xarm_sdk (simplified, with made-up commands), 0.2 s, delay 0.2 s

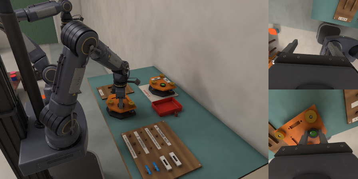R 369 -77 62, 0 1 -100, -37 -93 -1, 37. L 202 382 276, 0 0 -100, 10 -100 0, 110. Base. Camera 107 -822 663, 35 77 -54, 91 -40 2
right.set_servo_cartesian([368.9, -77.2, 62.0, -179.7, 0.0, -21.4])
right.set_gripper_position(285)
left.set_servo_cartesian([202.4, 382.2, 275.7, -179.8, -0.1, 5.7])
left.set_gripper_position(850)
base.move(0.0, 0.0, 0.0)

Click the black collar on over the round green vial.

right.set_servo_cartesian([369.6, -76.6, 62.5, -179.7, 0.0, -21.4])
right.set_gripper_position(401)
left.set_servo_cartesian([202.8, 382.2, 275.9, -179.8, -0.1, 5.6])
